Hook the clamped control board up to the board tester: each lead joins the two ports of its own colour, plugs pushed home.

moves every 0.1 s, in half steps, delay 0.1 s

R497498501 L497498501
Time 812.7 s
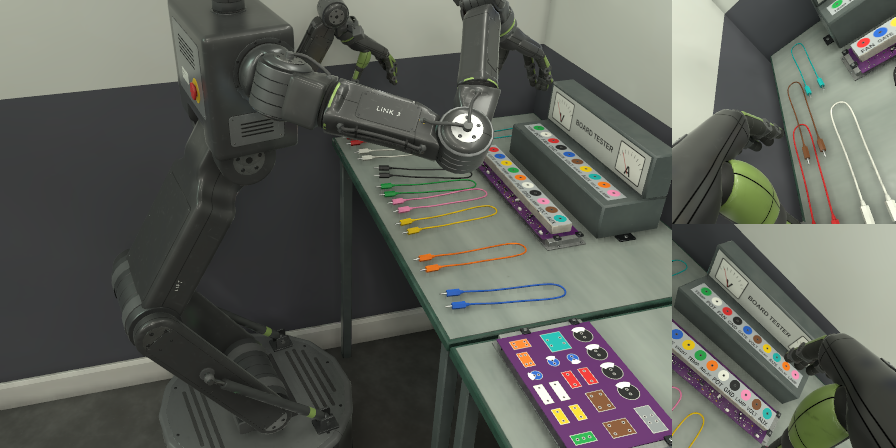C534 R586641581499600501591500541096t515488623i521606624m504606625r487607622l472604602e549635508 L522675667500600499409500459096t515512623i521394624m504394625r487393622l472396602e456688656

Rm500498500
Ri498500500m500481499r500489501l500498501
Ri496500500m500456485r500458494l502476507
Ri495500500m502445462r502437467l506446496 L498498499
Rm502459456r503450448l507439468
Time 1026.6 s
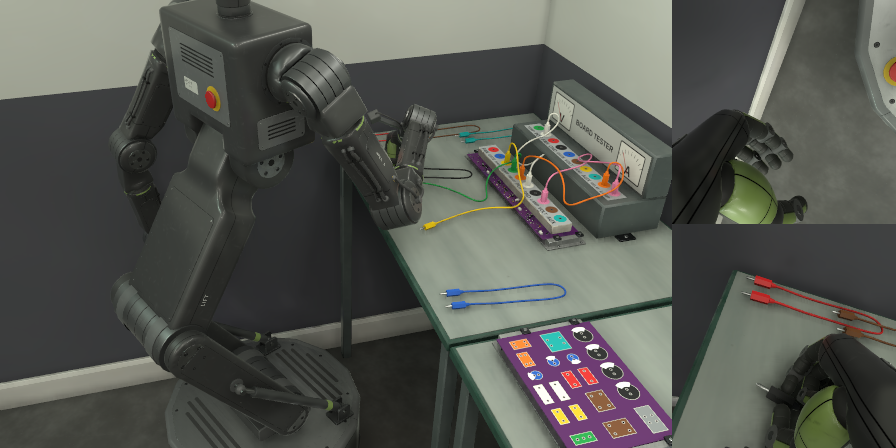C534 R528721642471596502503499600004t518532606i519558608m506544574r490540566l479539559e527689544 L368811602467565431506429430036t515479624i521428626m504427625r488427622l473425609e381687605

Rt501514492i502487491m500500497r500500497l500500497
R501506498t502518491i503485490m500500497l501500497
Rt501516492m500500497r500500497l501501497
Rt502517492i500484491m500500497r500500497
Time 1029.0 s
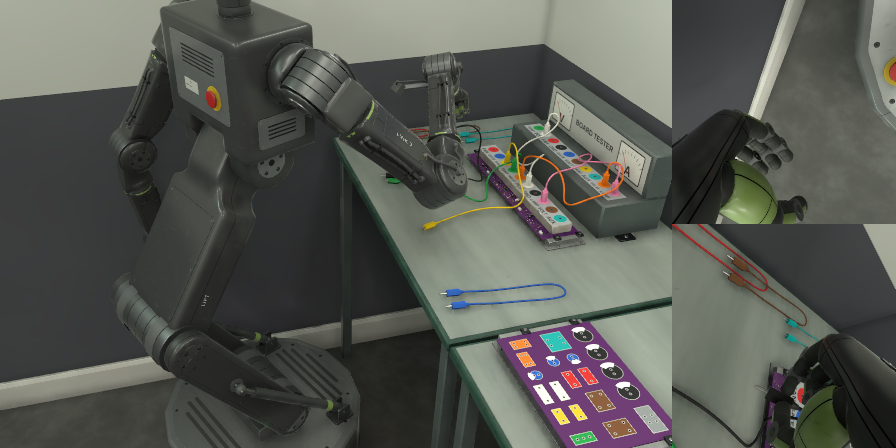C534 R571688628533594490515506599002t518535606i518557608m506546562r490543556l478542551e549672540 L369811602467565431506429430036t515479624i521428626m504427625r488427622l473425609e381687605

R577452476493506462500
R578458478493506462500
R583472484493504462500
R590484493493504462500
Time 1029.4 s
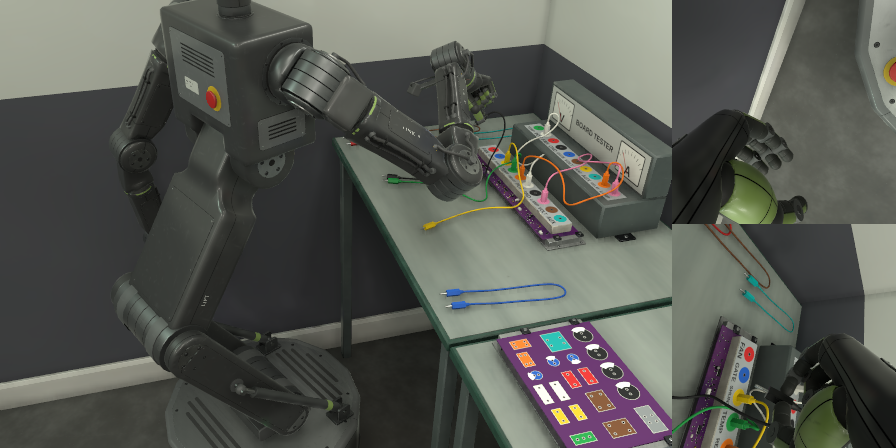C534 R589679623557581484520506598002t518535606i518557608m506546562r490543556l478542551e554666538 L369811602467565431506429430036t515479624i521428626m504427625r488427622l473425609e381687605

R594494498493506462500t500505498
R594498501495506463500t500506498i501494497
R596502502493504462500t501507497i502493496
R596502502493504462500t501508496i502492495
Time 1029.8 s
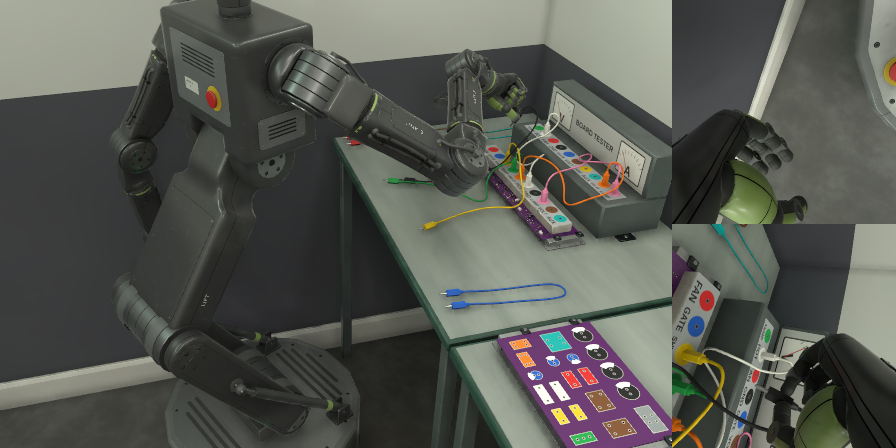C534 R611678623576561477526504597001t518535606i519557608m506546562r490543556l478542551e555664538 L369811602467565431506429430036t515479624i521428626m504427625r488427622l473425609e381687605

R592506504495504463500t501509496i502491495
R587512505495504466500t501510495i501490494
R573524508497502472500
R556534509498500480500t501509495
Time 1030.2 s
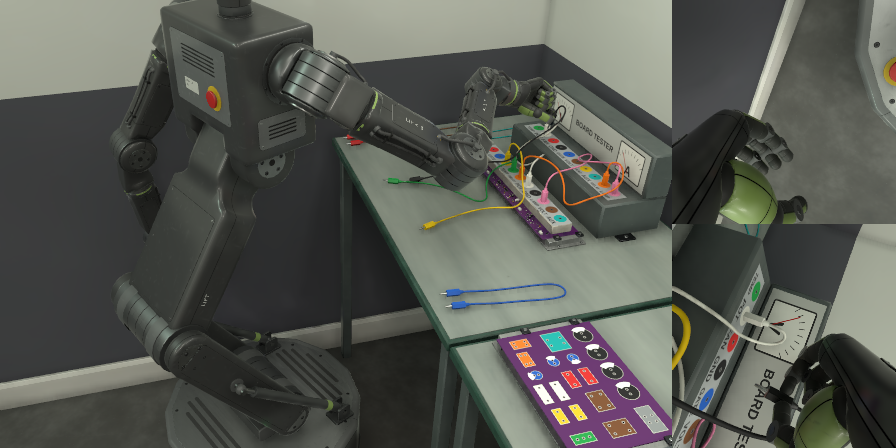C534 R630679623587540472530501595001t518535606i518557608m506546562r490543556l478542551e555663543 L369811602467565431506429430036t515479624i521428626m504427625r488427622l473425609e381687605

R538536507498500489500
R525528506500500493500
R511514505i502490495
R502504501500500500500t500506497i501493496
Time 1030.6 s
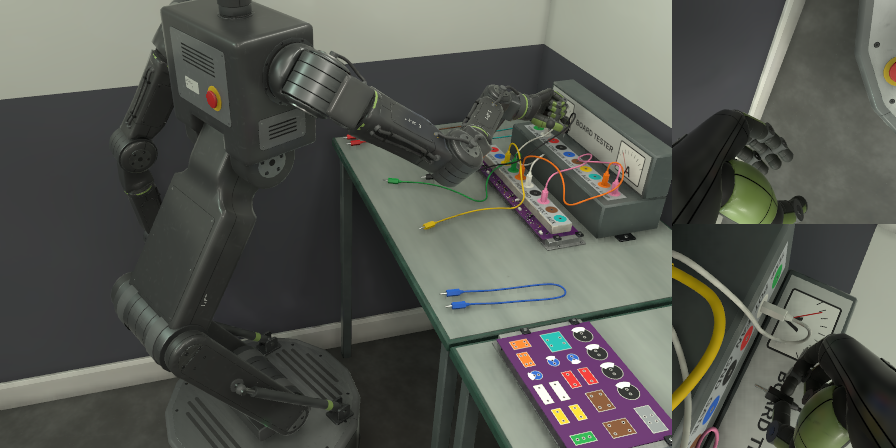C534 R636685625590534472530500595001t519535606i518557608m506546562r490543556l478542551e554664547 L369811602467565431506429430036t515479624i521428626m504427625r488427622l473425609e381687605

R498498499t500504498i501495497
hold
hold
Rm500499501
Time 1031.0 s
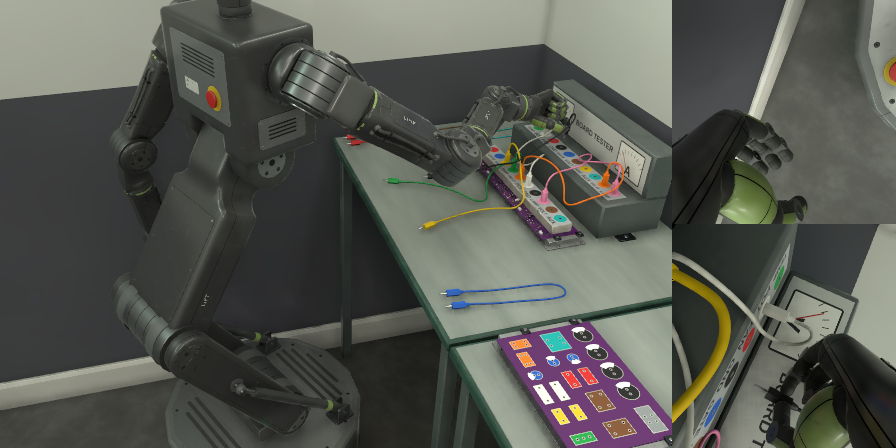C534 R636685625589534471530500595002t518534606i518557608m506546562r490543556l478542551e554664547 L369811602467565431506429430036t515479624i521428626m504427625r488427622l473425609e381687605

R500502500499500497500t500507497i501492496r499500501
R497506501497500493500t500508496i502491495
R494510501495500492500t500509496
R494508501494500494500r500501500
R496508502494500494500
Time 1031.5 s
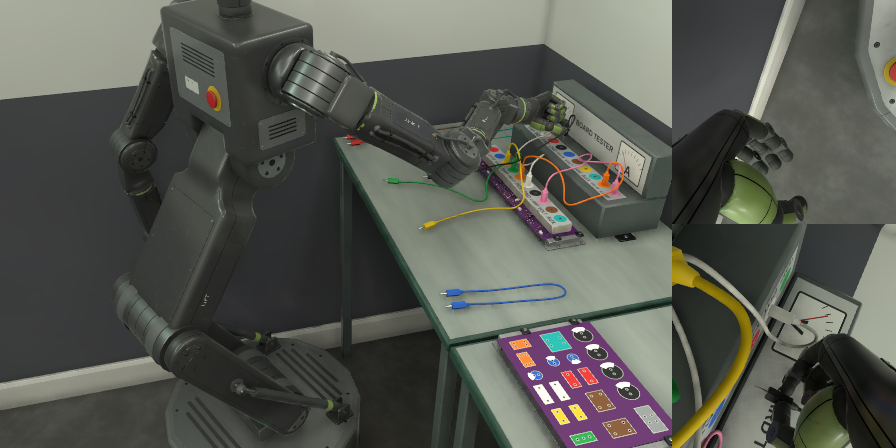C534 R636687625591530471530501595001t518535606i519557608m506545563r489543556l478542551e553665548 L369811602467565431506429430036t515479624i521428626m504427625r488427622l473425609e381687605

R496508502495500492500
R496510502495500492500
R497510501496500495500
R497508501
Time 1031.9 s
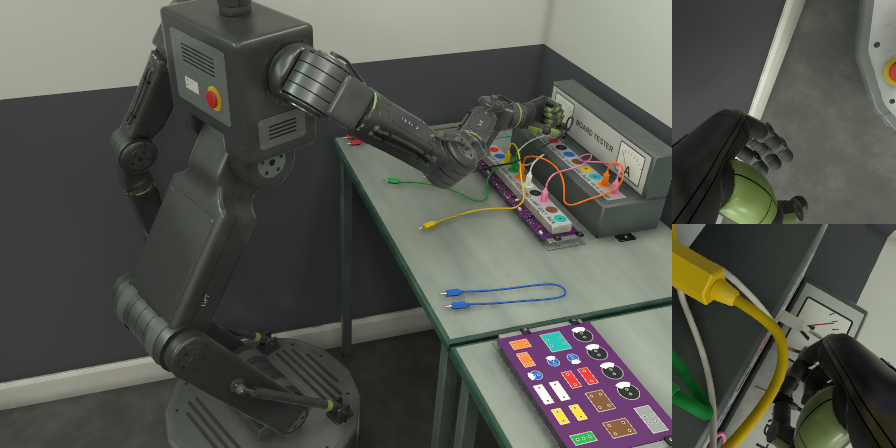C534 R635689626592524470531503595001t518535606i519557608m506545563r490543556l478542551e552667549 L369811602467565431506429430036t515479624i521428626m504427625r488427622l473425609e381687605

R498508499
R498508499
R498508499
R500506500
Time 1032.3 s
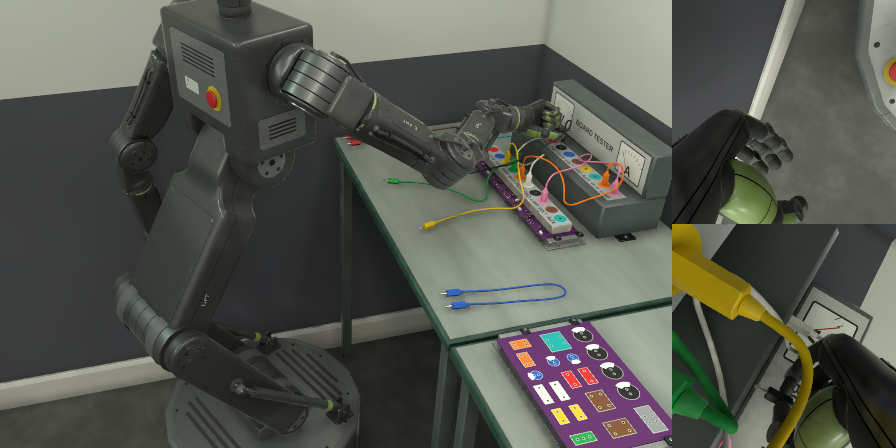C534 R635691625592524469531504595001t518535606i519557608m506545563r490543556l478542551e551667549 L369811602467565431506429430036t515479624i521428626m504427625r488427622l473425609e381687605

R500504500
R500506500i502490494r500500499
R498506499t501509496
R499506497t501511495i501488493
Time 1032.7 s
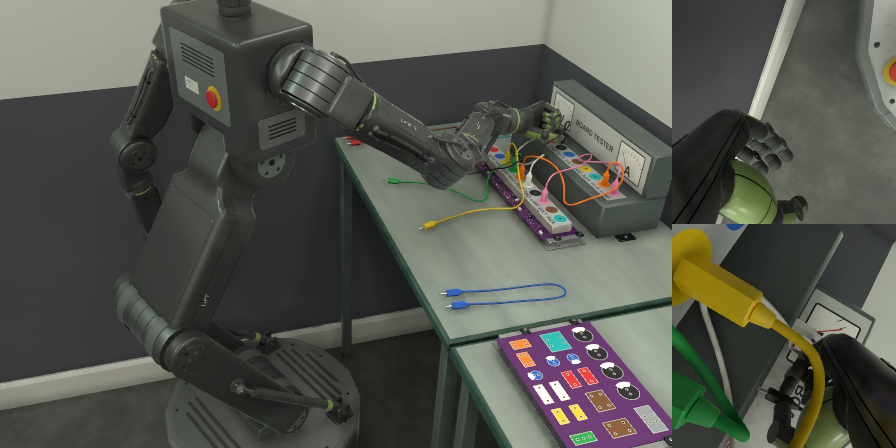C534 R635692626592524469531503595001t518535606i521557609m506545563r490543556l478542551e551667550 L369811602467565431506429430036t515479624i521428626m504427625r488427622l473425609e381687605

R499506497t501513493i500486491
Rt502515492i500484489
Rt503517490i502482487
Rt504519489i504480486
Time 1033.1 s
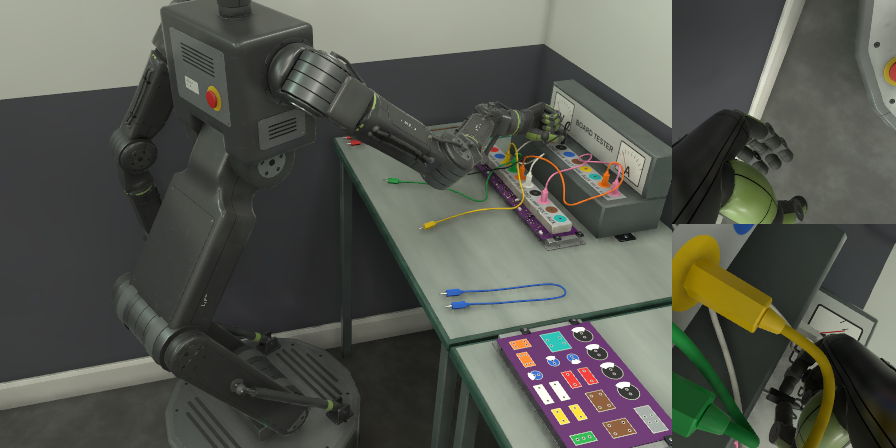C534 R635692626592524469531503595000t516536606i519557609m506545563r490543556l478542551e551668550 L369811602467565431506429430036t515479624i521428626m504427625r488427622l473425609e381687605

hold
Rt504519488i504480485
R501504498505500508500t505524483i506476480
R501508498511500516500t505525483i506475480
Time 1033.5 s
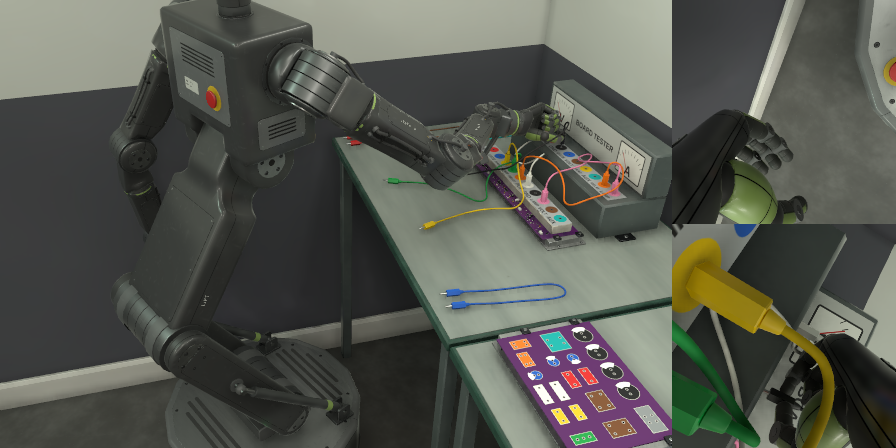C534 R635692626592524470531503595000t516536606i519557609m506545563r490543556l478542551e551667550 L369811602467565431506429430036t515479624i521428626m504427625r488427622l473425609e381687605

R499512497512500515500i506475479
R497518498509500508500
R497520498505500503500
R495524497503500502500
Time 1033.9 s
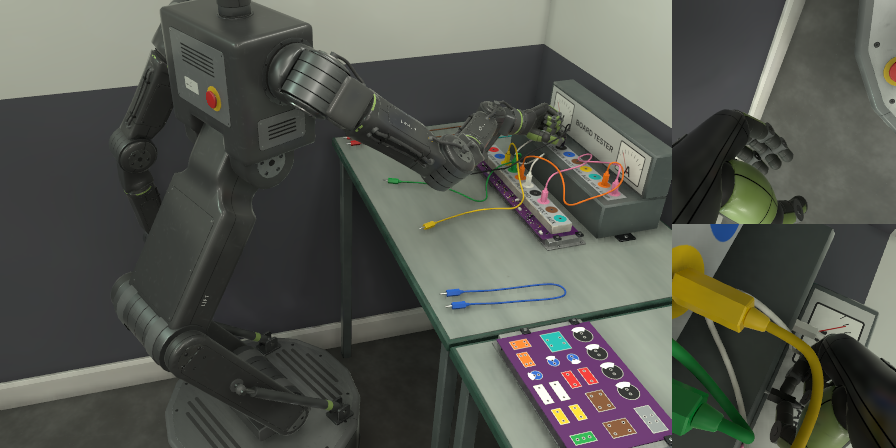C534 R635694625590534472531498595000t515537606i518557610m506545563r490543556l478542551e551668549 L369811602467565432506429430036t515479624i521428626m504427625r488427622l473425609e381687605

R494528494502500501500
R495532492502500501500
R495532492
Rt507524483i507473477
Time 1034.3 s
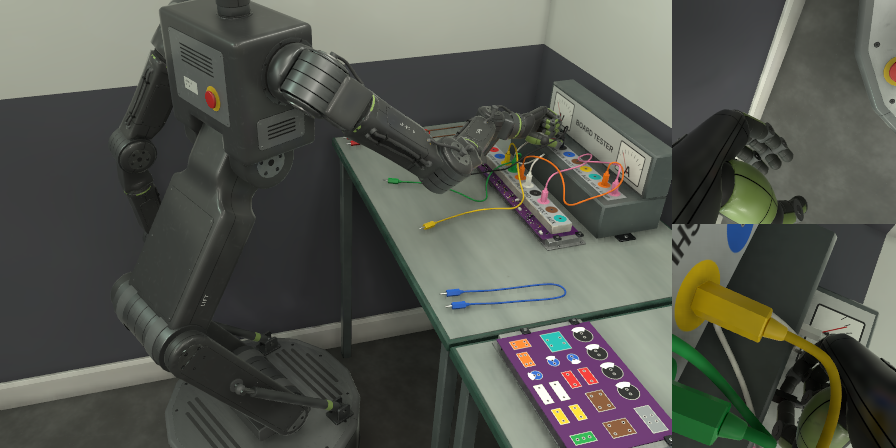C534 R635696625590533473530496595000t515537605i518558610m506545563r490543556l478542551e550669548 L368811602467565431506429430036t515479624i521428626m504427625r488427622l473425609e381687605

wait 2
R498518496496500502500
R498512499495500504500
R500506500495500504500
R502500501493500503500
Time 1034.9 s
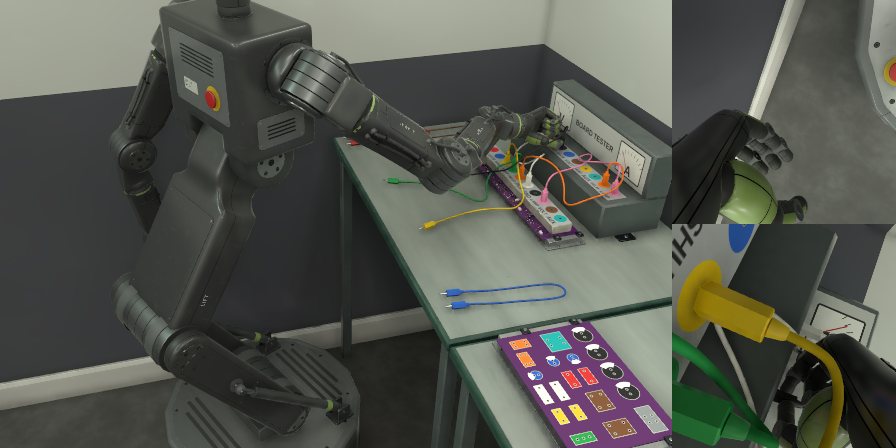C534 R635696625590534472530497595000t515537606i518558610m506545563r490543556l478542551e550669548 L369811602467565432506429430036t515479624i521428626m504427625r488427622l473425609e381687605

R501496503
R502492504
R502492504
hold
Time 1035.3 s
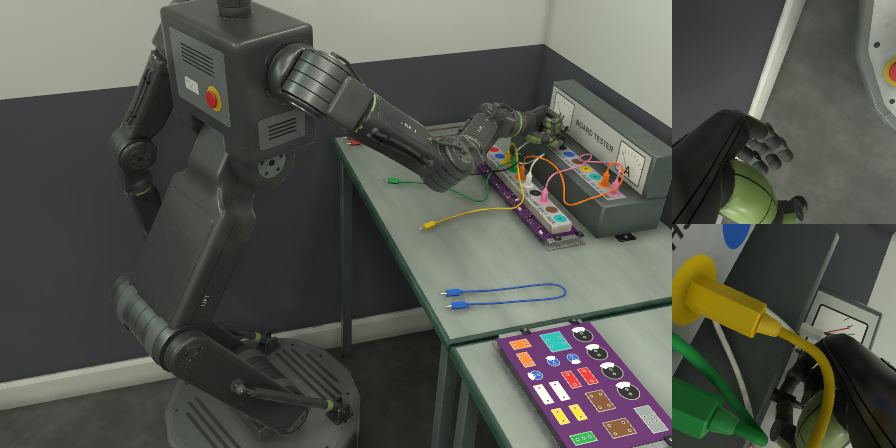C534 R635695625590534471530500595000t517537606i518558610m506545563r490543556l478542551e551668549 L369811602467565432506429430036t515479624i521428626m504427625r488427622l473425609e381687605

hold
R501492503500500500500t504522484i506475480r500500501l500500501
Rt502512493i503487489m500499504r500499502l500500503
Rt501497500i500502496m500501507r500499505l501498506
Rt501491501i499508498m500499510r500498505l501498507
Rt500490501i498509498
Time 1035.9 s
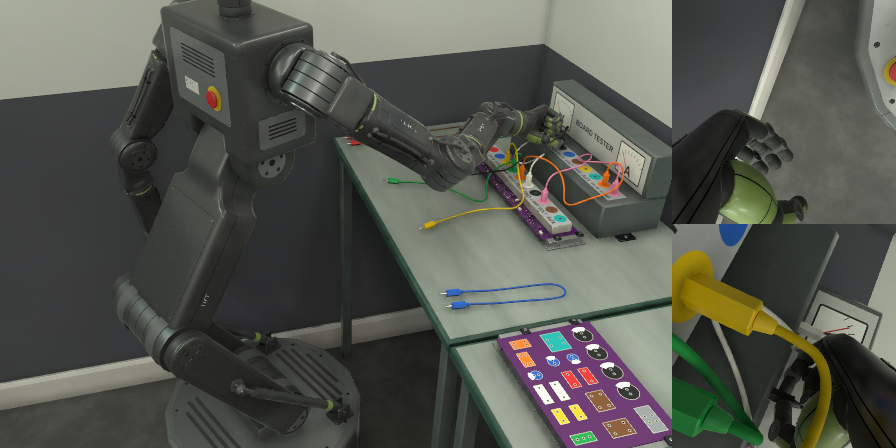C534 R635695625590534471530500595001t518535606i519559608m506544568r490542560l478540555e551668549 L369811602467565431506429430036t515479624i521428626m504427625r488427622l473425609e381687605

Rt500492501r500500502l501499503
Rt499498500i499502500r500500502l500500501
Rr500500502l500500501
Rt500501500r500500502
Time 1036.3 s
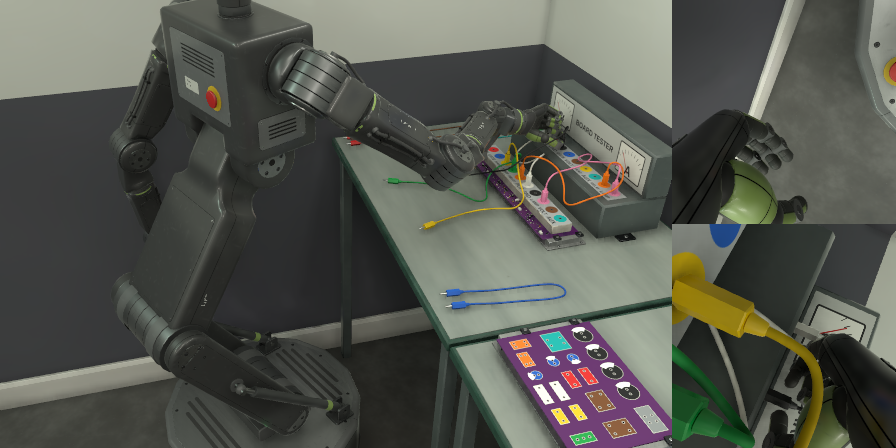C534 R635694626590534472530500595013t517527607i517567607m506543574r490541563l478539559e551668549 L369811602467565431506429430036t515479624i521428626m504427625r488427622l473425609e381687605

Rr500500502
hold
Rr500499501
R497492501r500499501
R491480504
R482462505
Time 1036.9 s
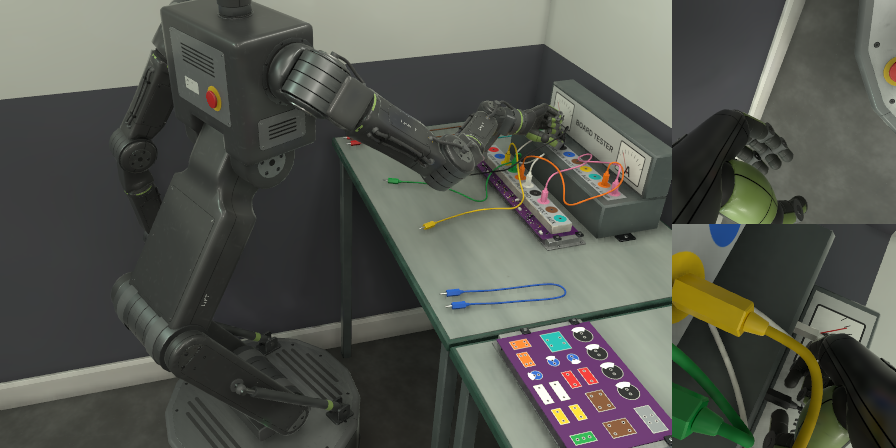C534 R635693626590534472530500595012t517528607i517566608m506543574r490540566l478539559e551667548 L369811602467565431506429430036t515479624i521428626m504427625r488427622l473425609e381687605

R475446506499500502500e512486489
R465446506501498510500e514484485
R454460506503496521500e512488484
R447480502502496530500
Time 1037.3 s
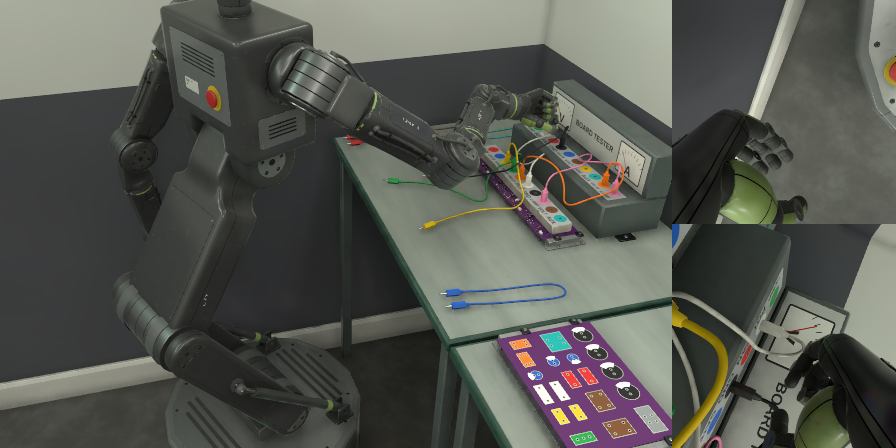C534 R628684627588539473529501596012t518528607i517567608m506543574r490540566l478539559e554665545 L368811602467565431506429430036t515479624i521428626m504427625r488427622l473425609e381687605

R448490500505494534500
R451496499505494537500
R452500501505494537500
R452498501505492537500
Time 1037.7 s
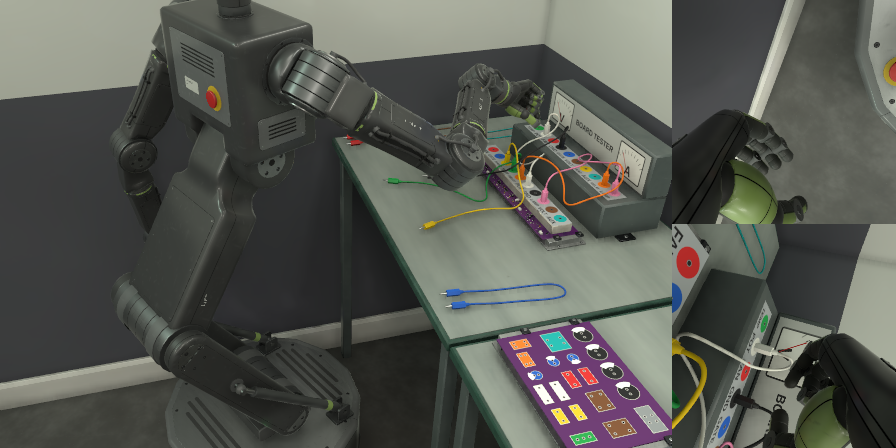C534 R616683627577561478524505597012t518528607i517567608m506543574r490540566l478539559e555664543 L369811602467565431506429430036t515479624i521428626m504427625r488427622l473425609e381687605

R451500499504492538500
R452500498504494538500
R452498501505494537500
R454500502505494537500
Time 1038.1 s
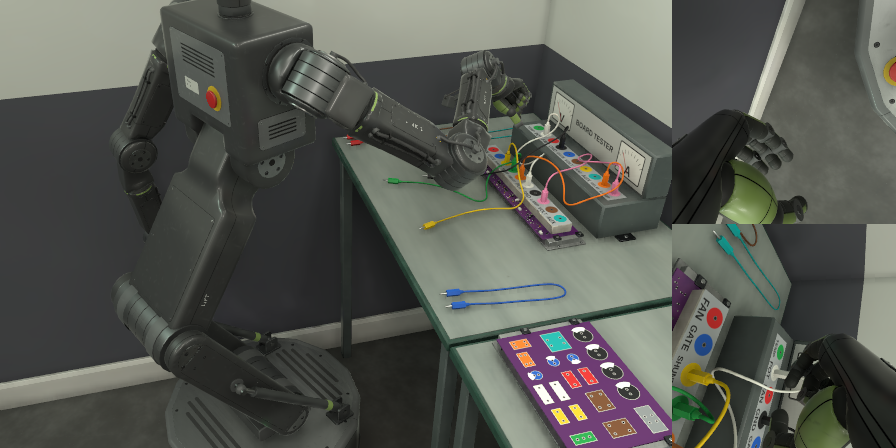C534 R605684628558580485516507598012t518528607i517567608m506543574r490540566l478539559e555663542 L369811602467565431506429430036t515479624i521428626m504427625r488427622l473425609e381687605

R452504501505494537500
R451512499504492538500
R453524499504492535500
R453536499504494535500
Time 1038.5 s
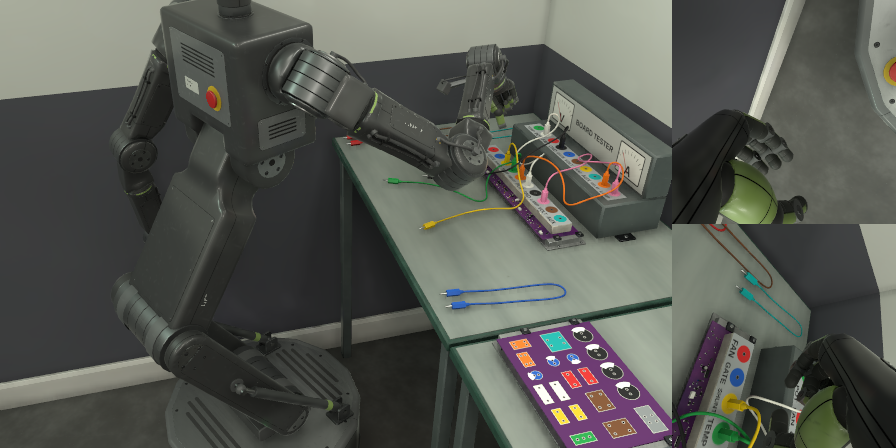C534 R593686628535593490509507599012t518528607i517567608m506543574r490540566l478539559e555664541 L369811602467565431506429430036t515479624i521428626m504427625r488427622l473425609e381687605

R453544499505494537500
R452546501504494538500
R452548501505492537500
R452548501505492537500
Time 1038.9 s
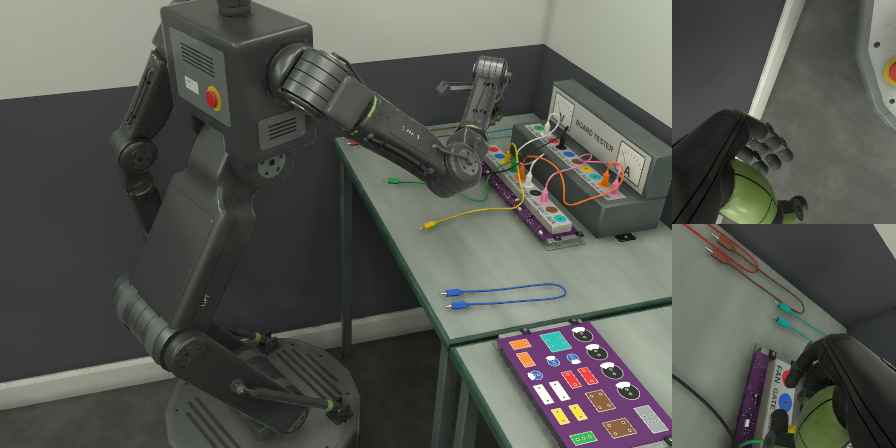C534 R582696628509599494502506600012t518528607i517567608m506543574r490540566l478539559e551669541 L369811602467565431506429430036t515479624i521428626m504427625r488427622l473425609e381687605

R453548499504494535500
R455546500502494534500
R462542500504494531500
R468536501504496524500
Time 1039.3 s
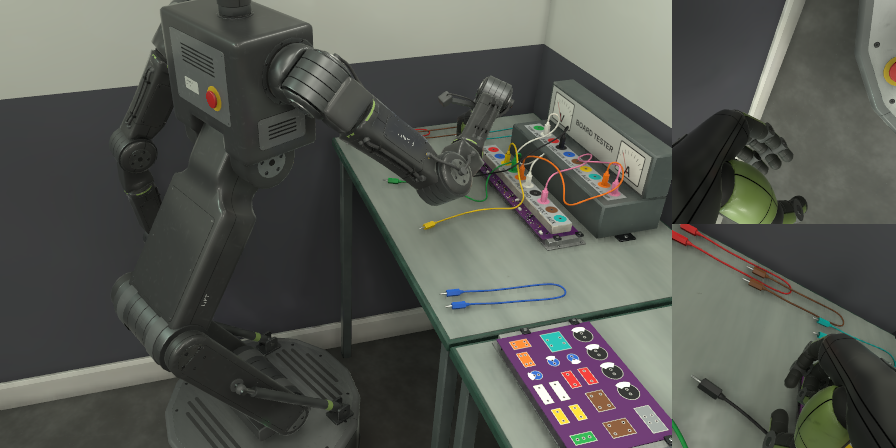C534 R571706628483598497496503600012t518528607i517567608m506543574r490540566l478539559e548673541 L369811602467565431506429430036t515479624i521428626m504427625r488427622l473425609e381687605

R477532499503496518500
R486520500501498513500
R493508500
hold
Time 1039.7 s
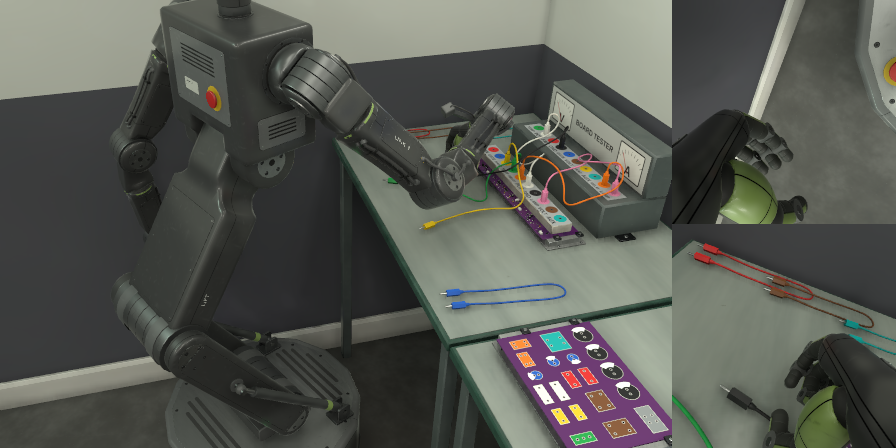C534 R566712628471596498493500600012t518528607i517567608m506543574r490540566l478539559e546675542 L369811602467565431506429430036t515479624i521428626m504427625r488427622l473425609e381687605

hold
R501500498
R495504497500504500500
R482512495500512500500
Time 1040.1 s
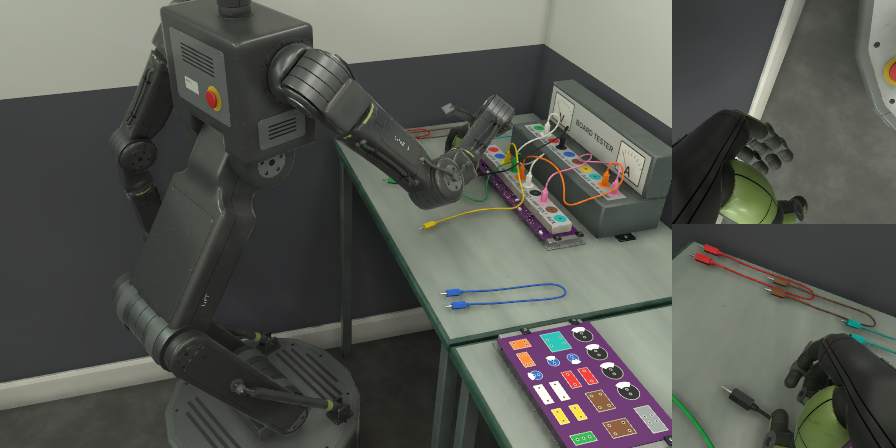C534 R566712628471596498494500600012t518528607i517567608m506543574r490540566l478539559e545676541 L369811602467565431506429430036t515479624i521428626m504427625r488427622l473425609e381687605

R471520493500518500500
R467524493502520501500
R473524495502516501500
R481526497500510500500
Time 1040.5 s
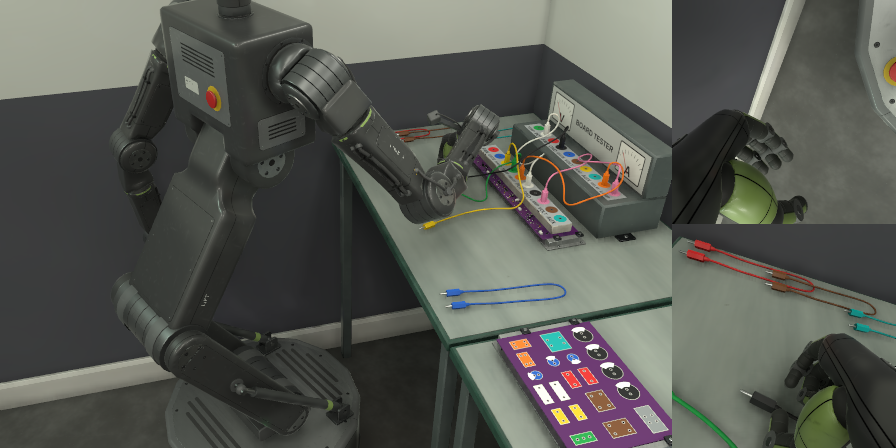C534 R560716627471596502506500600012t518528607i517567608m506543574r490540566l478539559e541680536 L369811602467565431506429430036t515479624i521428626m504427625r488427622l473425609e381687605

R491524499
R497520501
R500514500
hold
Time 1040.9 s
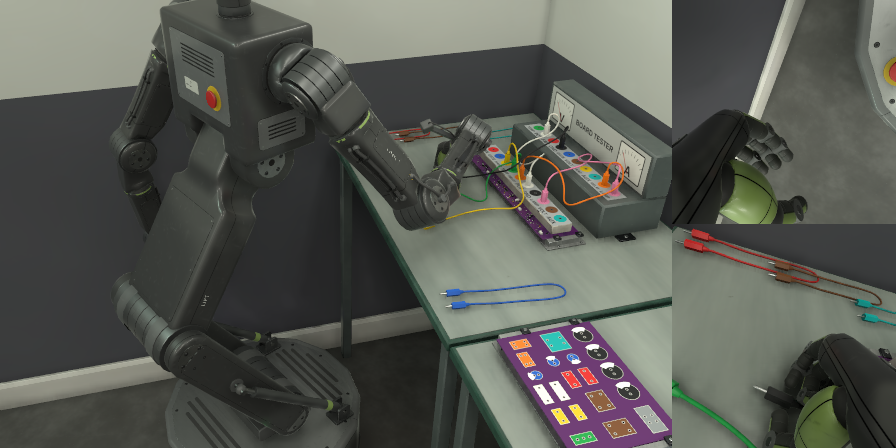C534 R558721627471596503509500600012t518528606i517567608m506543574r490540566l478539559e538682535 L369811602467565431506429430036t515479624i521428626m504427625r488427622l473425609e381687605

hold
Rt500505500i501495500
hold
R500506500i501495500
Ri500495500
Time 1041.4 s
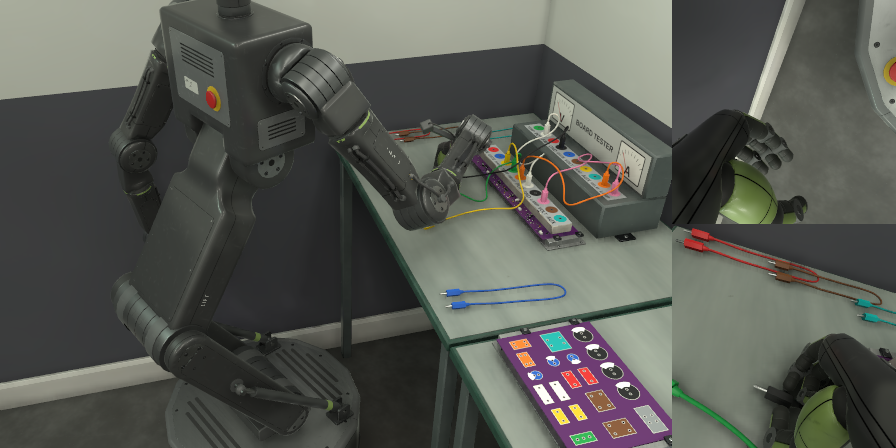C534 R558721627471596503509500600006t518532606i518562607m506543574r490540566l478539559e538682535 L369811602467565432506429430036t515479624i521428626m504427625r488427622l473425609e381687605

R500506500
Rt499502501i500496501
Rt499503501
R500508500t500502499i501497499
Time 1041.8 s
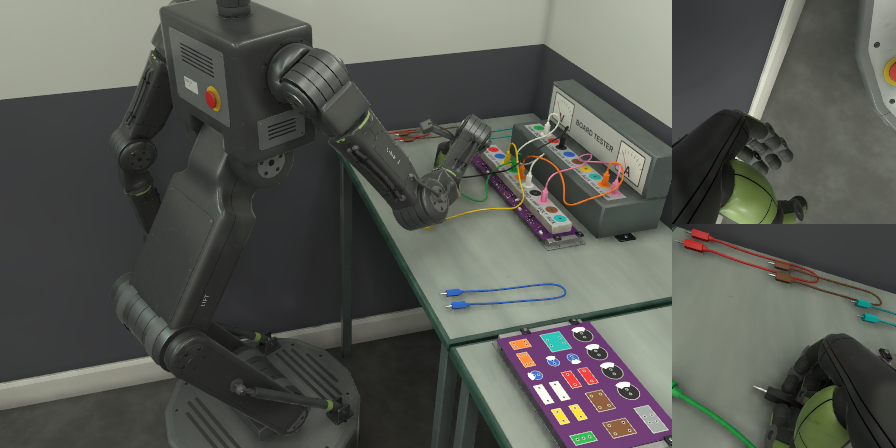C534 R558721627471596503509499600003t518533606i518559608m506543574r490540566l478539559e538682535 L368811602467565432506429430036t515479624i521428626m504427625r488427622l473425609e381687605

Rt501509495i502491494m500500498r500500497l501500498
Rt501515491i503485490m500500497
Rt501516491i503485490m500500497r500500497l501500497
Rt501517492i503484491m500500497r500500497
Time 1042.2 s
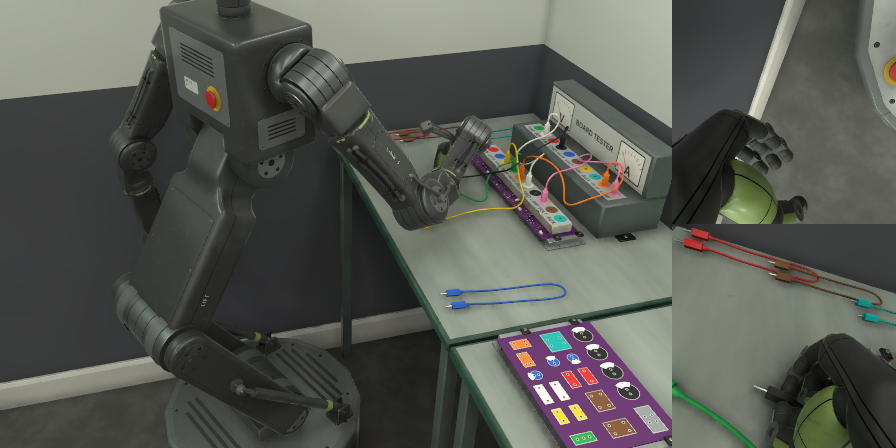C534 R558721627471596503509499600001t518535604i519557606m506543572r490540563l479539558e538683535 L369811602467565432506429430036t515479624i521428626m504427625r488427622l473425609e381687605

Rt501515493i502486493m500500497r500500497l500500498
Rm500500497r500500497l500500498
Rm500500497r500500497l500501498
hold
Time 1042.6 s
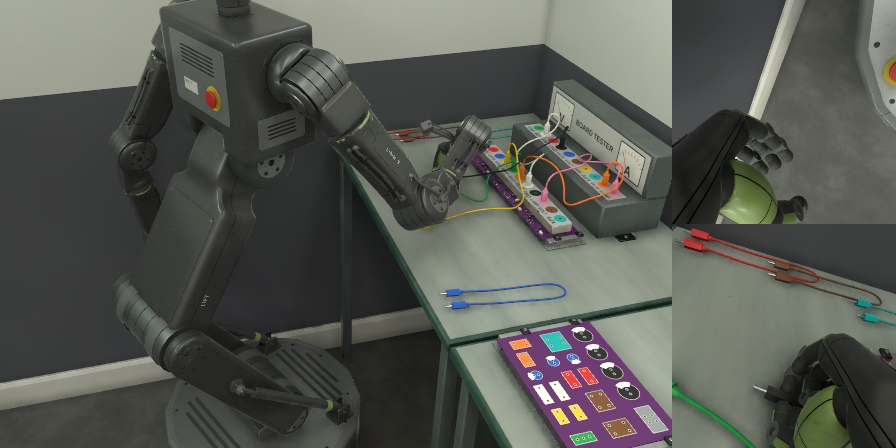C534 R558721627471596503509499600000t518535605i520557607m506543568r490540560l479540555e538683535 L368811602467565432506429430036t515479624i521428626m504427625r488427622l473425609e381687605

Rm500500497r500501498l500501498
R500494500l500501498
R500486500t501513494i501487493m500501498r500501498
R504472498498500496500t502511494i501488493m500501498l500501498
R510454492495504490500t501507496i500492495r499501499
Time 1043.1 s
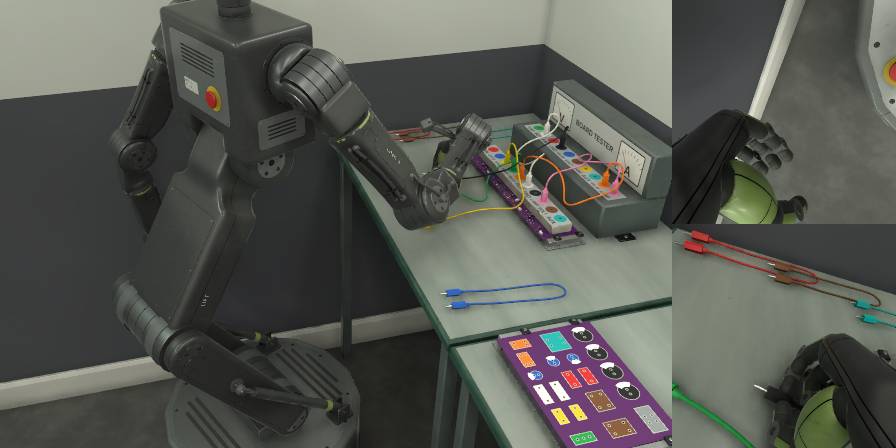C534 R558720627471596503509500600000t518535605i520557608m506544564r490541558l478541552e538682535 L369811602467565431506429430036t515479624i521428626m504427625r488427622l473425609e381687605

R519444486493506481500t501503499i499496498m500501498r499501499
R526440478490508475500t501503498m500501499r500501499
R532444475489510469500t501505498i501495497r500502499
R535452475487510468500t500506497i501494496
